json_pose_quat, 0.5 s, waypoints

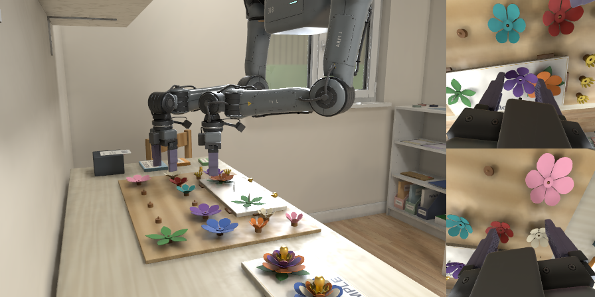R 418 -189 78, -1 0 -100, 35 -94 0, 86. L 289 -64 82, 0 0 -100, -33 -95 0, 57. Base. Camera 657 1015 381, -34 -92 -20, -94 35 -1
{"right": {"position": [0.418, -0.189, 0.078], "rotation": [0.001, -0.985, -0.175, 0.003], "gripper": 0.086}, "left": {"position": [0.289, -0.064, 0.082], "rotation": [0.000, -0.986, 0.165, -0.001], "gripper": 0.057}, "base": [0.000, 0.000, 0.000]}

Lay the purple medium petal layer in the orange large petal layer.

{"right": {"position": [0.498, -0.225, 0.069], "rotation": [0.001, -0.967, -0.256, 0.001]}, "left": {"position": [0.244, -0.112, 0.080], "rotation": [0.002, -0.966, 0.257, -0.002]}}
